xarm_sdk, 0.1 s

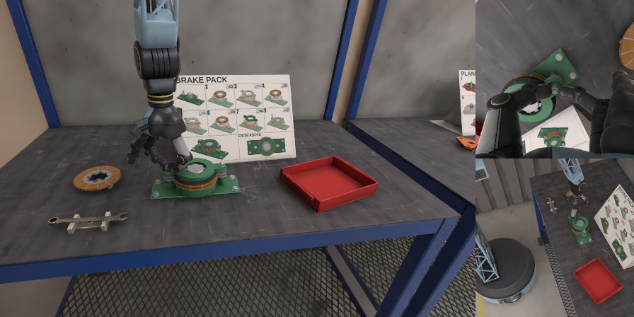R 628 -262 76, -1 0 -100, 70 71 0, 9, tips 0 -17 157, 30 111 168, 0 15 160, -30 111 168. Base. Camera -1 -283 447, 84 -24 -49, -25 -97 4
arm.set_servo_cartesian([628.4, -262.1, 76.4, -179.8, -0.4, 135.2])
arm.set_gripper_position(50)
arm.move_thumb(0.0, -17.1, 157.4)
arm.move_index(30.3, 110.7, 168.1)
arm.move_middle(0.0, 15.3, 159.8)
arm.move_ring(-30.3, 111.3, 167.6)
base.move(0.0, 0.0, 0.0)

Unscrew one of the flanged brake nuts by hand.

arm.set_servo_cartesian([628.5, -262.1, 77.1, -180.3, -0.3, 161.7])
arm.set_gripper_position(0)
arm.move_thumb(0.0, -12.4, 155.2)
arm.move_index(30.3, 103.0, 172.6)
arm.move_middle(0.0, 6.3, 155.8)
arm.move_ring(-30.3, 103.1, 172.6)
